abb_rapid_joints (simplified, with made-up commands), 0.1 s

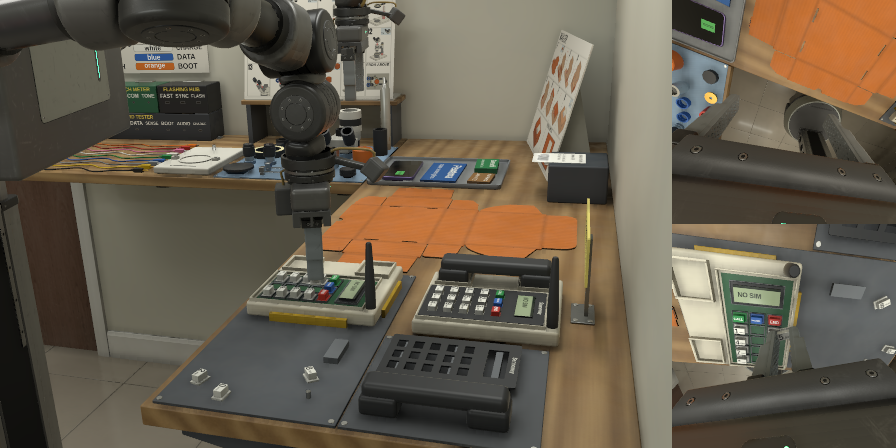R joints 100 19 -111 102 -70 5 -18, 507 -145 878, 0 0 -100, 18 -98 0, 15. L joints -46 135 44 106 -71 25 143, 494 396 1029, 0 0 -100, 0 -100 0, 110. Torso joints 701. Base. Camera 691 -1047 1240, -16 94 -31, 99 15 -5
T_ROB_R: MoveAbsJ [100.0,18.9,-111.4,102.4,-70.4,5.3,-17.9], v10, fine, tool0;
T_ROB_R: g_MoveTo 15.3;
T_ROB_L: MoveAbsJ [-46.2,134.6,44.4,106.2,-70.8,24.7,142.9], v10, fine, tool0;
T_ROB_L: g_MoveTo 110.0;
Set_torso [700.7];
Set_base [0.0,0.0,0.0];

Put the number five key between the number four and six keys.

T_ROB_R: MoveAbsJ [99.8,14.5,-112.0,105.2,-68.7,4.1,2.3], v300, fine, tool0;
T_ROB_R: g_MoveTo 12.6;
T_ROB_L: MoveAbsJ [-46.2,134.6,44.5,106.1,-70.8,24.8,142.9], v10, fine, tool0;
